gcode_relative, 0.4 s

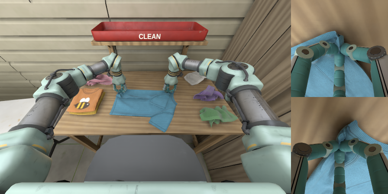R 625 -171 25, 0 0 -100, -100 0 0, 1, tips 0 -9 143, 7 4 142, -7 4 142. L 626 178 26, 0 0 -100, 100 0 0, 2, tips 0 9 143, 8 -5 142, -7 -4 142. Base. Head 0 48. Camera 106 0 540, 66 0 -75, 0 -100 0

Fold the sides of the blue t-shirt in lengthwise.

T1 G91 G1 X0.7 Y1.0 Z-2.5 A0.0 B0.0 C0.0 S26.6
T1 M100 (thumb) 0.0 -0.9 0.9
T1 M100 (index) 1.8 0.9 1.9
T1 M100 (middle) -1.8 0.9 2.0
T2 G91 G1 X1.4 Y0.0 Z-1.6 A0.0 B0.0 C0.0 S27.8
T2 M100 (middle) -0.9 0.0 1.0
